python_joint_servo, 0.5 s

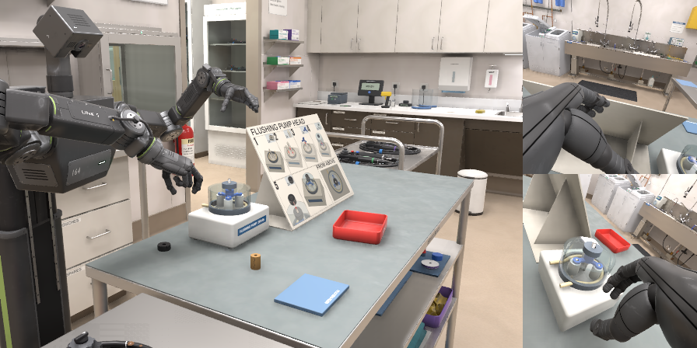R joints 128 56 -125 135 64 -40 81, 441 -95 1043, 1 32 -95, 94 31 12, 36, tips 13 16 104, 20 65 105, 5 64 105, -8 34 56, -18 32 50. L joints 9 75 28 122 95 -63 59, 455 301 1200, 26 -75 -61, -96 -22 -14, 81, tips 13 10 103, 18 -89 104, 3 -89 105, -11 -90 102, -24 -88 86. Torso joints 703. Base. Camera 898 -1101 1345, -25 94 -24, 97 26 1
right.servo_j([2.227, 0.978, -2.176, 2.362, 1.112, -0.701, 1.408])
right.gripper.move(0.036)
right.move_thumb(0.013, 0.016, 0.104)
right.move_index(0.020, 0.065, 0.105)
right.move_middle(0.005, 0.064, 0.105)
right.move_ring(-0.008, 0.034, 0.056)
right.move_little(-0.018, 0.032, 0.050)
left.servo_j([0.151, 1.305, 0.483, 2.125, 1.661, -1.091, 1.035])
left.gripper.move(0.081)
left.move_thumb(0.013, 0.010, 0.103)
left.move_index(0.018, -0.089, 0.104)
left.move_middle(0.003, -0.089, 0.105)
left.move_ring(-0.011, -0.090, 0.102)
left.move_little(-0.024, -0.088, 0.086)
torso.move(0.703)
base.move(0.000, 0.000, 0.000)

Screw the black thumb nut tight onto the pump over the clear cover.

right.servo_j([2.132, 1.107, -2.188, 2.373, 1.307, -0.648, 0.710])
right.gripper.move(0.037)
right.move_thumb(0.013, 0.014, 0.104)
right.move_index(0.020, 0.064, 0.105)
right.move_ring(-0.009, 0.034, 0.056)
left.servo_j([0.152, 1.309, 0.482, 2.124, 1.662, -1.090, 1.036])
torso.move(0.702)
